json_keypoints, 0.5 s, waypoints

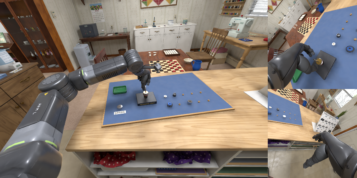R 428 -264 300, 0 0 -100, 100 0 0, 96, tips 15 -12 123, 21 106 124, 4 106 125, -13 107 122, -28 104 102. L 622 287 127, 0 0 -100, -99 -13 0, 38, tips 15 -20 124, 23 -74 125, 7 -73 125, -10 -40 66, -21 -39 59. Base. Head 31 29. Camera 160 53 492, 66 46 -60, 52 -85 -8
{"right": {"points": [428.7, -264.4, 419.8, 370.3, -264.3, 300.0, 486.3, -264.1, 299.6], "thumb": [15.0, -12.0, 123.1], "index": [21.1, 105.6, 124.2], "middle": [4.0, 106.3, 125.3], "ring": [-12.5, 106.7, 121.6], "little": [-28.1, 104.4, 102.2]}, "left": {"points": [622.2, 287.2, 246.9, 593.1, 283.5, 126.9, 651.1, 290.9, 126.9], "thumb": [15.3, -20.4, 123.8], "index": [23.5, -74.1, 125.1], "middle": [6.6, -73.5, 125.0], "ring": [-9.8, -40.2, 66.2], "little": [-21.3, -39.2, 59.4]}, "base": [0.0, 0.0, 0.000], "head": [0.550, 0.500]}

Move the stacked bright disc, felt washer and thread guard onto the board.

{"right": {"points": [428.7, -264.3, 419.8, 370.3, -264.2, 300.0, 486.3, -264.0, 299.6]}, "left": {"points": [622.6, 286.6, 194.7, 594.8, 283.2, 74.7, 650.3, 290.2, 74.7], "thumb": [15.3, -22.4, 123.8], "index": [23.5, -72.1, 125.1], "middle": [6.6, -71.5, 125.0], "ring": [-9.9, -40.3, 65.6], "little": [-21.3, -39.5, 59.4]}, "base": [-0.1, 0.0, 0.000]}
